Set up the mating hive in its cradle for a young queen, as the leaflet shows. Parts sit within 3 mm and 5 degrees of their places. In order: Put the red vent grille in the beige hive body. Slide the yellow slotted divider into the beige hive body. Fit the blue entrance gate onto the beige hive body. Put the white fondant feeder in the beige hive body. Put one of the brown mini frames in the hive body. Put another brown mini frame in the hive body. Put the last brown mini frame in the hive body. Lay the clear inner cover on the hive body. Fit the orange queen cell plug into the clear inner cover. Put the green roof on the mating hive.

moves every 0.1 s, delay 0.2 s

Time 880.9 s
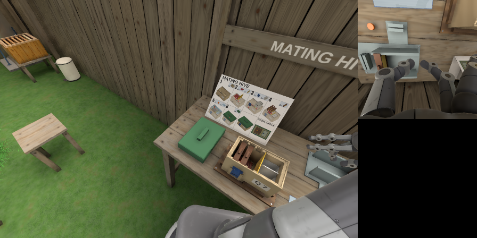C547 R673645325491599506421490560013t500481676i530624657m500517679r470624657e598544273 E509547

R555509491
R551512492
R539514494
R524514497
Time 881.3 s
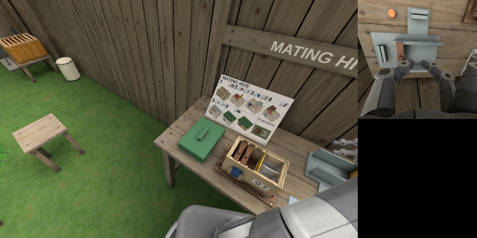C547 R698648321491599506421490560013t500481676i530624657m500517679r470624657e616562276 E509547

R511509499500500498500
R504504500
hold
hold
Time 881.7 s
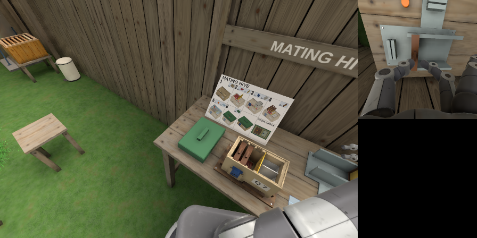C547 R710654319492600506420490560013t500481676i530624657m500517679r470624657e624576278 E509547

hold
R500506500t500498500m500502500
R501513500
R501519500
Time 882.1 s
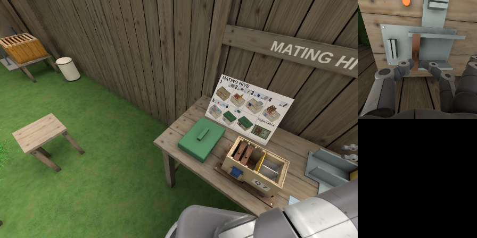C547 R711654319493600506420491560013t500481676i530624657m500517679r470624657e624576278 E509547

R500521500
R499518500
R500512500
R500505500
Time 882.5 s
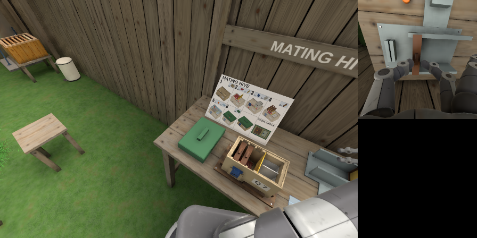C547 R711662319492600505420491560017t500479676i530624657m500519679r470624657e626578278 E509547

hold
hold
hold
Rt500505500m500495500
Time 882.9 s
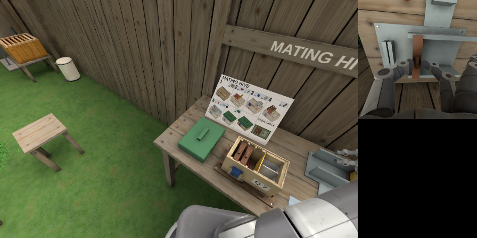C547 R711665319493600505420491560017t500479676i530624657m500519679r470624657e626578278 E509547

Rt500506500m500494500
Rt500506500m500494500
Rt500506499m500494499
Rt500506499m500494499
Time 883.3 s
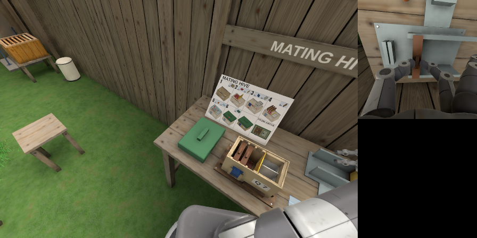C547 R711665319493600506420491560009t500483676i530624657m500515679r470624657e626578278 E509547

Rt500503499m500495498
Rt500507497i500497502m500488495r500495504
Rt500511495i500493506m500482492r500493506
R500499500i500493506m500482491r500492506
R500493500t500512495i500492506m500481492r500492506
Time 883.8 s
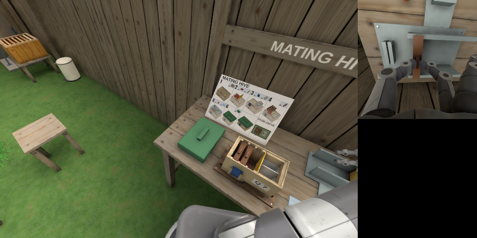C547 R711665319493600506420491560004t500486676i530623658m500513679r470623658e626578278 E509547

R500485500i500492506r500492506
R500472500i500492506r500492505
R499461500i500492505r500492505
R493459500i500493504r500492505
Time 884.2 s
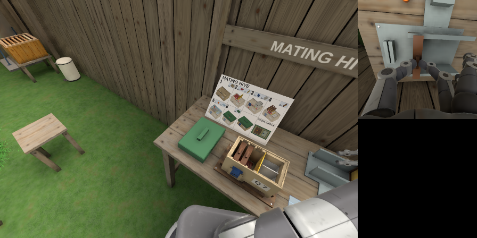C547 R711662319493600506420491560002t500486676i530614666m500512678r470613665e625577278 E509547

R484464502i500496502r500492505
R471473504i500495503r500492504
R460479505i500494503r500491504
R451482506e465455488
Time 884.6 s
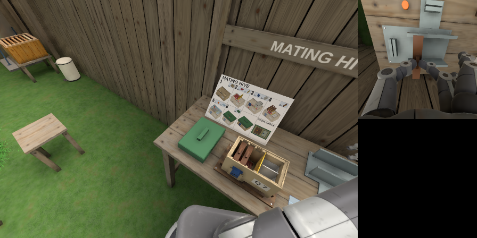C547 R708645319493600506420491560002t500486676i530605671m500512678r470604672e621570278 E509547

R445483507
R441485508i500496502
R440486508
R440487508
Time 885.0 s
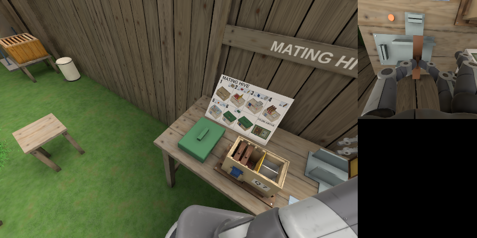C547 R687637321494600506420491560002t500486676i530599674m500512678r470595675e605550273 E509547

R440488508
R439488508
R439488508
R440489508
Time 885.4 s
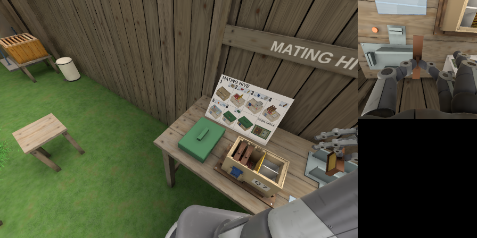C547 R660632325494600506420492560002t500486676i530596676m500512678r470595676e585535269 E509547

R440489508
R440490509
R439491509
R439494509
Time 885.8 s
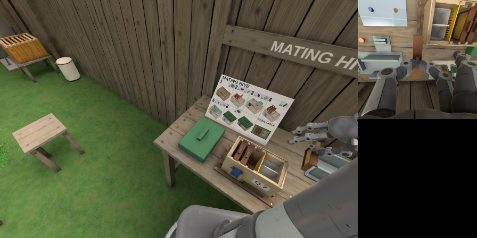C547 R633627328494600506420492560002t500486676i530596676m500512678r470595676e565527264 E509547

R439496508
R441501508
R445507508
R460513506
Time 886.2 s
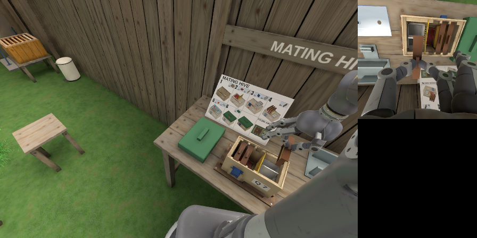C547 R606624331494600506420492560002t500486676i530596676m500512678r470595676e547524258 E509547

R478516504
R491513502
hold
R500501500
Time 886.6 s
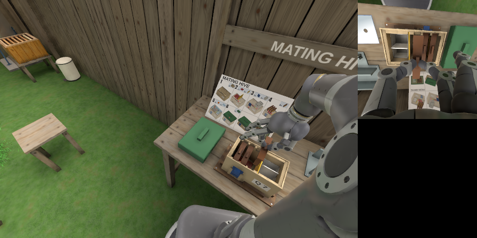C547 R589629333494600505420492560002t500486676i530596676m500512678r470595676e539524255 E509547

hold
hold
hold
Ri500507496r500505498
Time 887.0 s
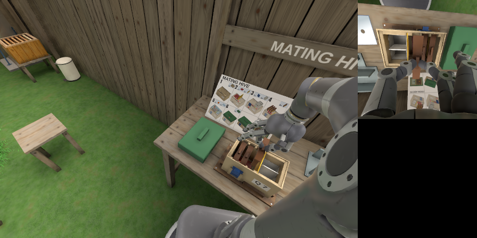C547 R588631333493600505420491560002t500486676i530596676m500512678r470595676e540524255 E509547

Ri500508496r500508496
Ri500508496
Ri500507496r500508496
Ri500507495r500507496
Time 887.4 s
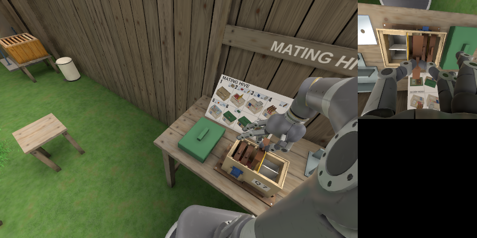C547 R588631333493600505420491560002t500486676i530602673m500512678r470600673e540524255 E509547

Ri500507495r500507496
Ri500507495r500507495
Ri500507495r500507495
hold
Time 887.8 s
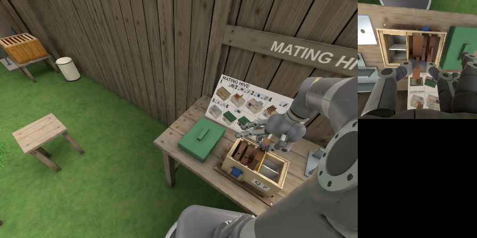C547 R588631333493600505420491560002t500486676i530610668m500512678r470609669e540524255 E509547

hold
R500502500
R500505500501500501500
R500507500
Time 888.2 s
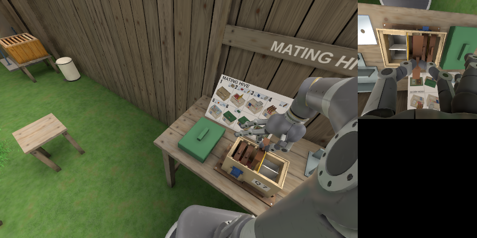C547 R588631333493600506420491560002t500486676i530616664m500512678r470614664e540524255 E509547

R500508500
R500509500
R500511500
R500517500
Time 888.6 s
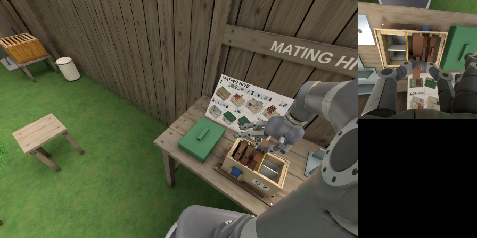C547 R588634333492599506421490560002t500486676i530616664m500512678r470614664e541524256 E509547

R500524500
R500529500
R500530500
R499526500
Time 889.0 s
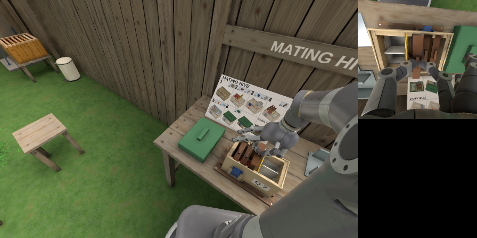C547 R588643333492599506421490560002t500486676i530616664m500512678r470614664e545524258 E509547

R500520500
R500514499
R500509500
R500504500
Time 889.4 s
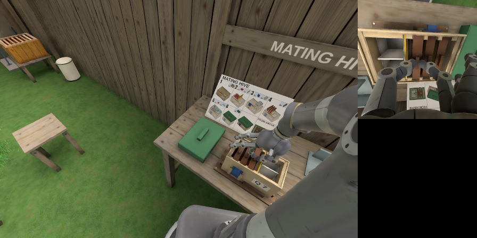C547 R588654333492599506421490560002t500486676i530616664m500512678r470614664e551525263 E509547

hold
hold
R500500500t500501500i500506495m500503500r500506496
Rt500501500
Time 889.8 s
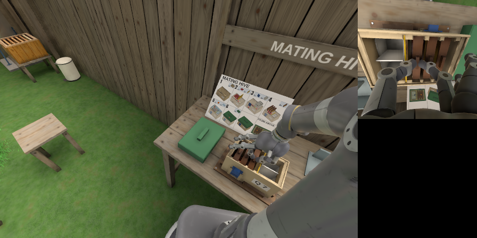C547 R588656333492599506421490560002t500486676i530616664m500512678r470614664e552525264 E509547

Rt500501500m500503500r500505496
Ri500503498m500503500r500505496
Rm500503500
Rt500500499i500502499
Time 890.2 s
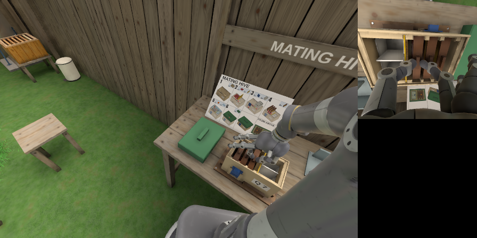C547 R588656333492599506421490560006t500486676i530622659m500516679r470620660e552525264 E509547

Ri500503497r500503497
hold
Rt500501500i500502498
Ri500503498r500501500
